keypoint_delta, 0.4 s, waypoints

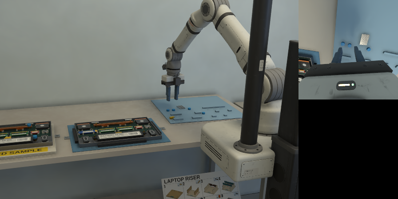R 124 537 1759, -1 100 -1, 85 1 53, 38. Base. Camera 1430, 0 30 95, 100 -1 0

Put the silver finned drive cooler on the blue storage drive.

R549524542497500510506499493 B500500500
